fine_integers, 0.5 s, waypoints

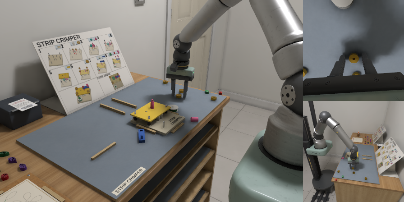R 521 -262 28, 0 0 -100, 97 26 0, 41. Base. Camera 23 670 486, 51 -74 -43, -82 -57 1
52050,-26186,2838,-19110,-24878,-36,4075,0,0,0

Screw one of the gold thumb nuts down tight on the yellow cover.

52145,-26139,2618,-19119,-24885,-38,75,0,0,0
